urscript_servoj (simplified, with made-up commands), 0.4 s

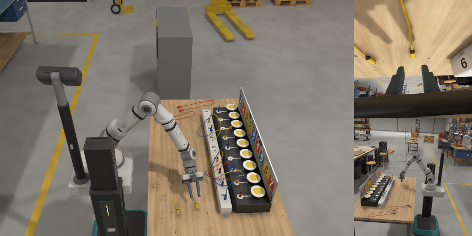R joints 105 35 117 -85 39 -42, -215 -487 62, -69 -15 -71, 21 -98 0, 32. Torso joints 550. Base. Camera -1344 -327 1480, 79 -4 -62, -4 -100 1
servoj([1.8292, 0.6087, 2.0341, -1.4834, 0.6879, -0.7370])
rq_move(182)
set_torso([0.550])
set_base([0.000, 0.000, 0.0000])

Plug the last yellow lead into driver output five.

servoj([1.8345, 0.6174, 2.0396, -1.5181, 0.6778, -0.7125])
